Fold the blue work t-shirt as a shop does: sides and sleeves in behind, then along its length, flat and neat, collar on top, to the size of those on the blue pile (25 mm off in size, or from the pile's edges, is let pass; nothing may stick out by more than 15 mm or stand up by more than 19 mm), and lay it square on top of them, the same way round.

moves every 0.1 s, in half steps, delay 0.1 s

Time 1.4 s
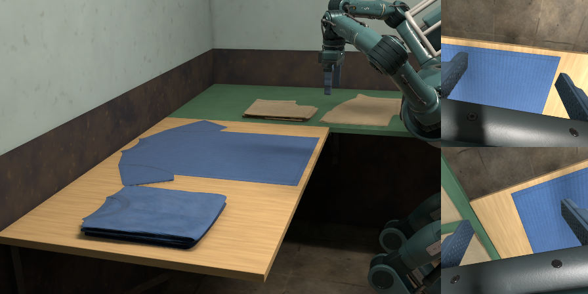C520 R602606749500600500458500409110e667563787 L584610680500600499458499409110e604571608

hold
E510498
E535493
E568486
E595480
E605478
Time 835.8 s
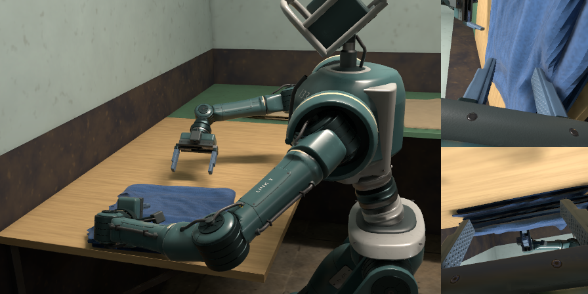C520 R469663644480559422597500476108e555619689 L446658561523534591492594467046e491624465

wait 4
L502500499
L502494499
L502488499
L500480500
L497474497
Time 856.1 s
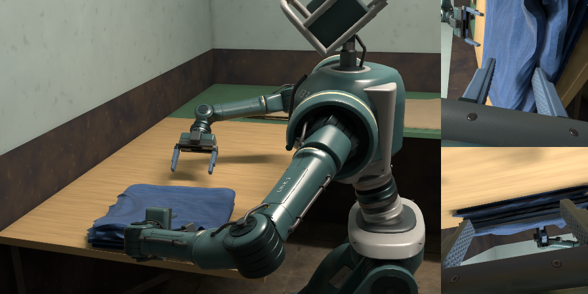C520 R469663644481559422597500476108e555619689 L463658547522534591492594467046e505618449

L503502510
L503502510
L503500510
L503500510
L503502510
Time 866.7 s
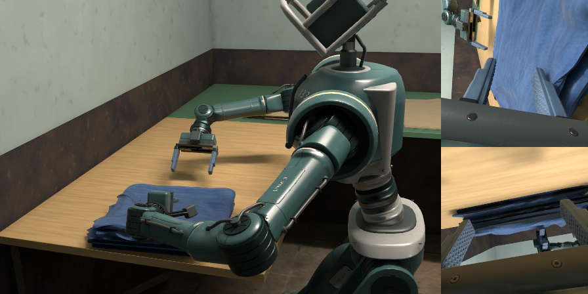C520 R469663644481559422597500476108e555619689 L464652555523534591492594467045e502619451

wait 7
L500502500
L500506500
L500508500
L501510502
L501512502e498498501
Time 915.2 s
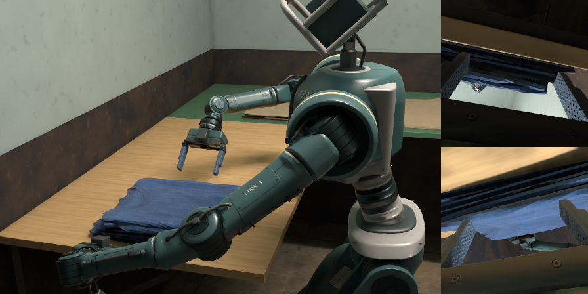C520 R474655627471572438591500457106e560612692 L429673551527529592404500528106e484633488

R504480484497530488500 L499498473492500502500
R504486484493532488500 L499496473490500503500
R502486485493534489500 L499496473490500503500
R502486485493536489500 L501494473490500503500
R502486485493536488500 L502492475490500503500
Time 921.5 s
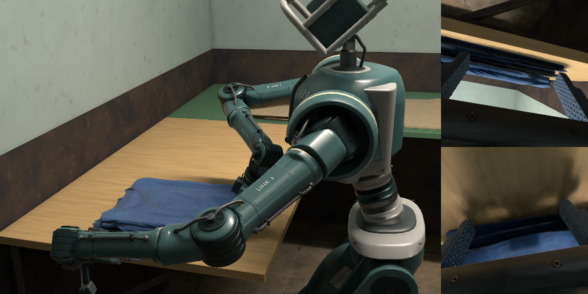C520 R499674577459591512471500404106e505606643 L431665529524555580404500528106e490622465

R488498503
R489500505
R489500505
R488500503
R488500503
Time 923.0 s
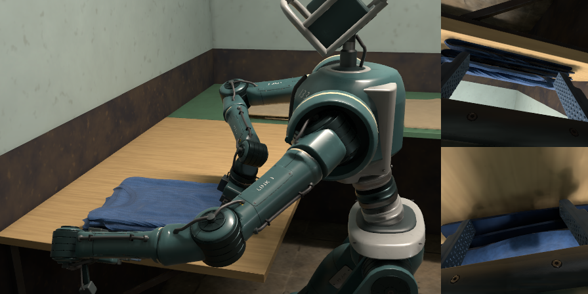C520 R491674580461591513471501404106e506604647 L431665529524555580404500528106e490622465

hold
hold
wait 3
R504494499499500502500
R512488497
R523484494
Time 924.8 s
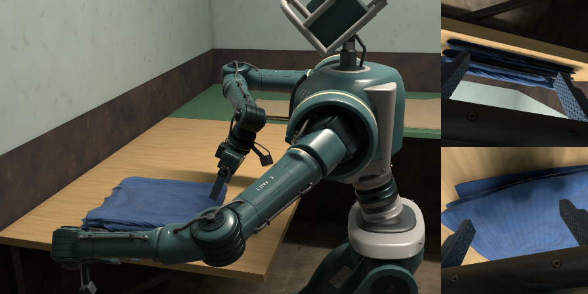C520 R489649583463592510468498405106e508590654 L431665529524555580404500528106e490622465

R467484538482528503500
R474490542480530503500
R477492546480530503500
R481492546480530503500
R484494548480530503500
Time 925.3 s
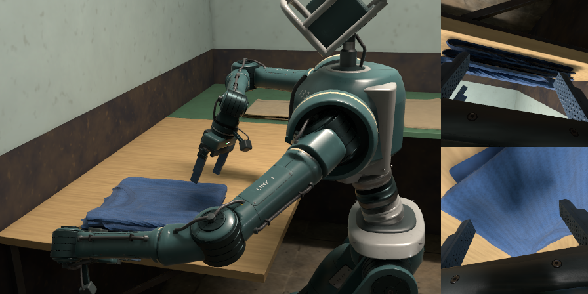C520 R480646594463593504445482418106e517593668 L431665529524555580404500528106e490622465

R487494545481530505500e539504545
R488496540481528505500
R488498534485518506500
R489498530491504506500
R490498525498486509500
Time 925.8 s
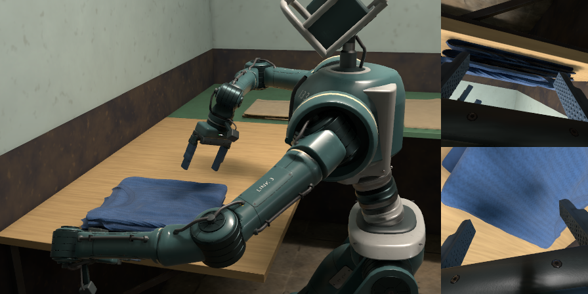C520 R477645604460592497430468436106e526595677 L431665529524555580404500528106e490622465

R492500523503472512500
R493500520505466511500
R493500519507464511500
R492500517507466512500
R492500517506466513500
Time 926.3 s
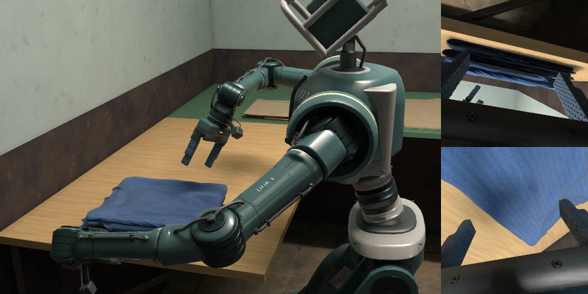C520 R474644610453587488453463420106e537596685 L431665529524555580404500528106e490622465

R494500516506466513500
R496502516505466511500e536494519
R497504513505466511500
R495502514506466513500
R495502514506466513500
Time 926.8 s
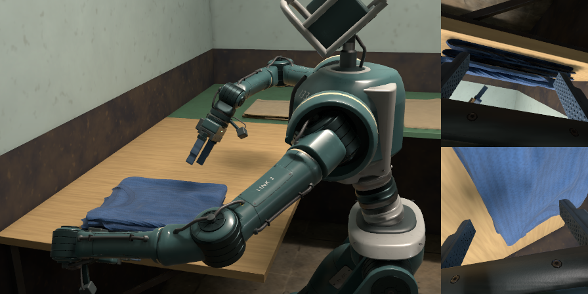C520 R473645615448582476485464408106e547596690 L431665529524555580404500528106e490622465

R497504513507466512500
R497504513507466511500
R497504513505466511500
R497506513506466513500 L502500499502500499500
R499506511506466513500 L506502498504500499500
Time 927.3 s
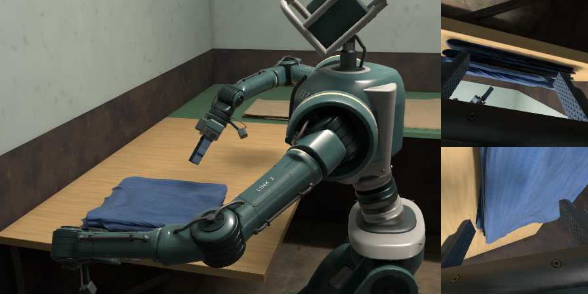C520 R472646618449578463519469407106e554597693 L431665529524555580404500528106e490622465

R499506511506466513500 L510504497506500498500
R499508511507466512500 L512504499508500498500
R497510513507466512500 L515506500510500497500
R497510513505466511500 L517508502510500497500
R499508513505464511500 L519508503512500497500
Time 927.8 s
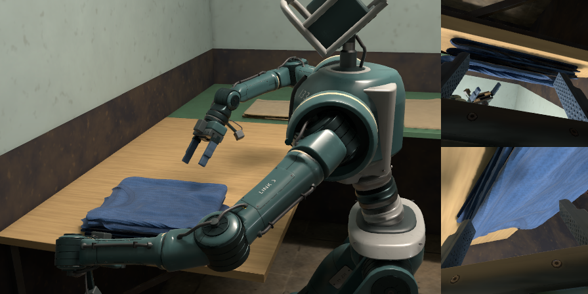C520 R472648621453575453548477415106e557597694 L434666528524550583404500528106e492624464

R499508513507464512500 L520506505512500497500
R497512513507466512500e500504500 L520508507512502497500
R497514513506466513500e498506499 L519508509512502497500
R498514515506466513500e498508499 L518508512514500496500
R498514515507466512500 L516508512512500497500
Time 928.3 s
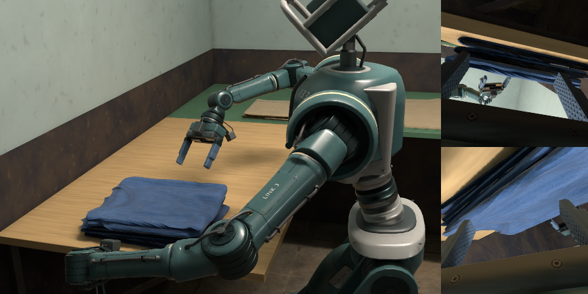C520 R471651625462572442576488436106e558600694 L440668530526539588404499529106e496628462

R496514516507466512500 L516508512512500497500
R496518516505468511500 L514508515512500497500
R496524516499474511500 L513510517511500495500
R496532516494478510500 L511508518512502497500
R493546514491482506500 L513510519512502497500
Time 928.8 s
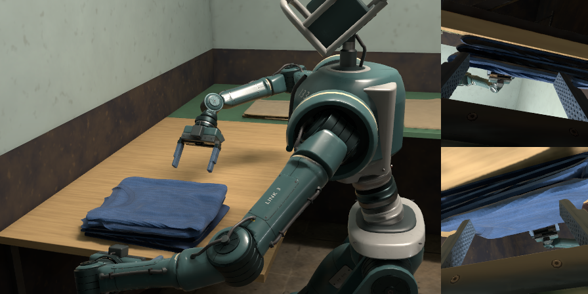C520 R470655629471570435591498458106e556603693 L443670534527530592404500529106e497632463

R492554510491486505500 L513510524512500497500
R495554505491488505500 L512510528510500497500
R498548501491490505500 L512508530507500496500
R495536489 L511506526505500497500
R492526477496498501500 L508506521504500499500e499504504
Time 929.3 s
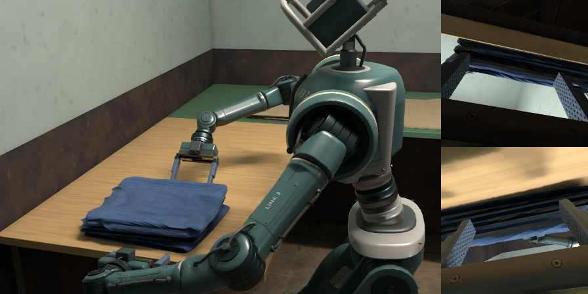C520 R469669631478563425596500471106e552614689 L447673541529519594404500529106e499637467

R491516475498500501500 L507506517
R495510481e491500496 L503502512502500499500
R497504488 L502502506
hold
L500500500
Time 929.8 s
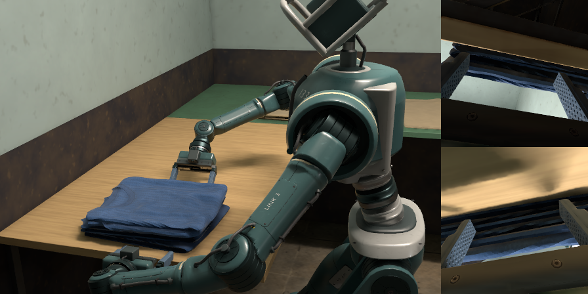C520 R467672626477562424596500471106e549615688 L448673544529517594404500529106e498637468

hold
hold
L501500502
R499500498 L501500504
R499500496 L502500506
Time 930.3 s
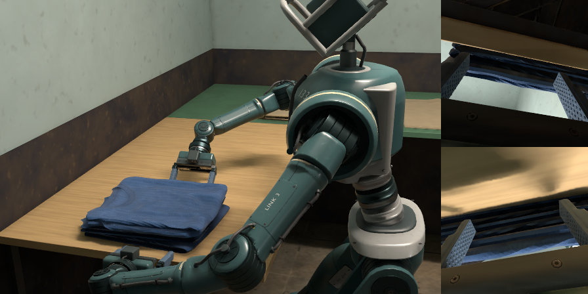C520 R467673626477562425596500471106e549615688 L448673545529517594404500529106e498637468

R501498496 L502500508
R501498496 L503502510
L505500511
R499500498 L505500511
R499500498 L503500510
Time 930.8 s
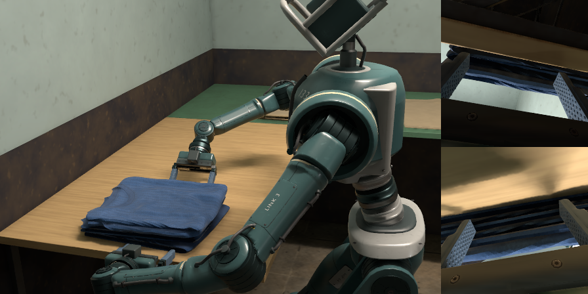C520 R467672625477562425596500471106e549615688 L449674547529517594404500529106e499638468

L501500510
L503500512
L503500512
L503500512
L503500512
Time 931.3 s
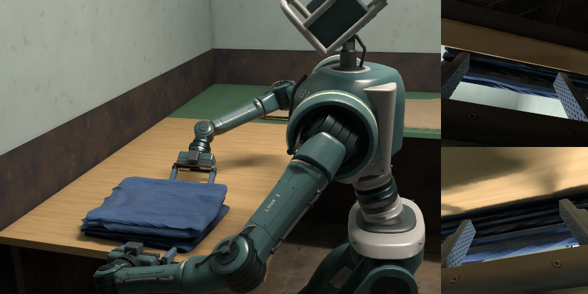C520 R467672625477562425596500471106e549615688 L450674550529517594404500529106e499639469

L503500512
L503500512
L503500512
L503500510
L503500512
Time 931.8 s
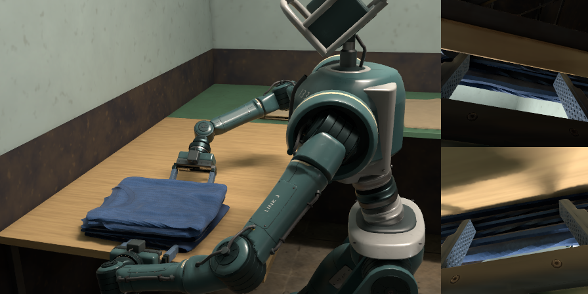C520 R467672624477562425596500471106e549615688 L450674553529517594404500529106e499639470

L503500510
R499500498 L502500508
L500500506
hold
hold
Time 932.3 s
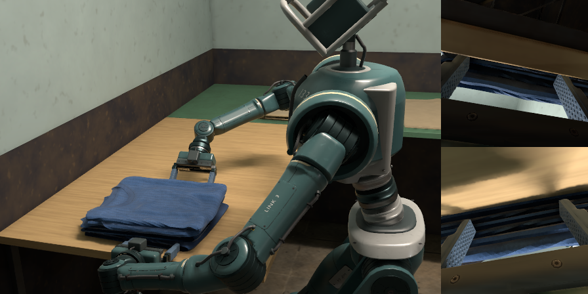C520 R467672624478562425596500471106e549615688 L451674554529517594405500530106e499640470

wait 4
L499500502
L499500504
L500500506
L498500507
L498500507
L498500509
hold
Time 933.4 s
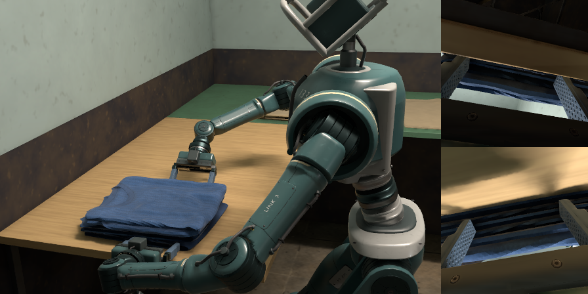C520 R467672624477562425596500471106e549615688 L451674555530518594405500530106e498640471

L498500509
hold
hold
hold
hold
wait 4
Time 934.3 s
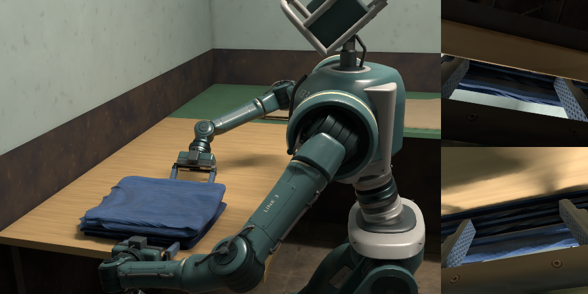C520 R467672624477562425596500471106e549615688 L451674556530518594405500530106e498640471

hold
R501500504 L497500497
R503500510 L495500491
R504500515 L495500481
R505498517501502502500 L493500475498498501500
R506496521 L492498469e498486484
R506494523502500499500 L491498465496498501500
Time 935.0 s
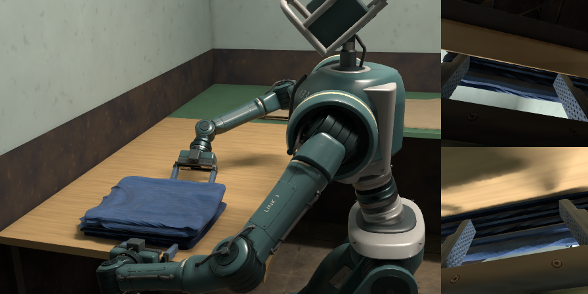C520 R468672628476562425595500470106e552614689 L450674552528518594404500529106e498639469

R503492526504500499500 L489496466493498504500
R498486525504500501500 L490494472491500505500
R493480520509500502500 L489490482487500506500
R486472516513500501500 L489486489482500509500
R481468513513500501500 L485480492482500509500
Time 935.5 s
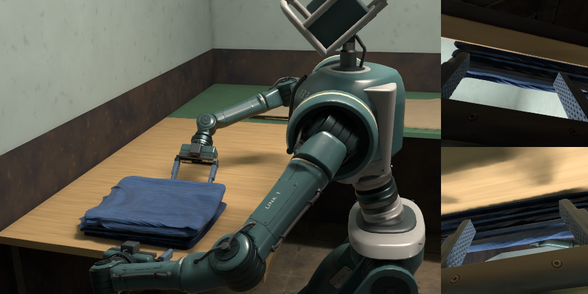C520 R468668634476565428595502470106e552611690 L447672545527528592404498528106e498634464

R478466512511500501500e484472500 L482476494482498509500
R478466510509502502500e485474500 L481472497482498509500
R476466511509502502500 L479470497480498510500
R474470511511500501500 L477468500480500510500
R472470512513500501500 L475468500480500510500
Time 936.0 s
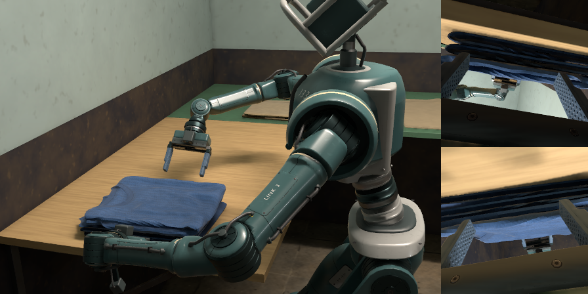C520 R463660637475571434595506470106e549606690 L442666544523544587404495528106e496627462

R470474512513500503500 L474468503482498509500
R468478513513502503500 L474470503482498509500
R465480509513504503500 L472474503482500511500
R465482507515504502500 L472478505482500511500
R462482504515502502500 L473482509482498511500
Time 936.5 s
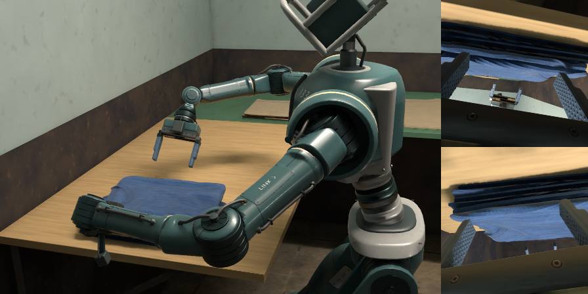C520 R453653640472579445595512470106e541601687 L435657545517562577405491528106e490619464

R461482500515502502500 L474482511482496511500
R462484496513502503500 L471482516482496511500
R461486494513504503500e466478480 L470484520483496513500
R461488492513504503500 L467484525483496513500
R460486490514502505500 L468484529483496513500
